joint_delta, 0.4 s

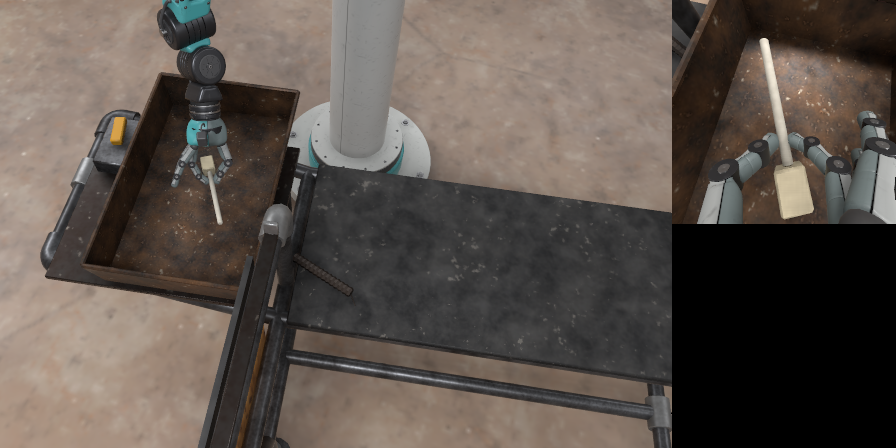R joints 31 89 85 -29 -16 28, 551 -154 572, 54 21 -81, 45 -89 7, 6, tips 0 -12 122, 19 70 120, 0 9 123, -19 70 120. Camera 1152 304 1593, -49 -15 -86, -34 94 3

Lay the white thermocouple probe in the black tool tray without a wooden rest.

R500608351513529531494t500511495i500496502m500485494r500496502
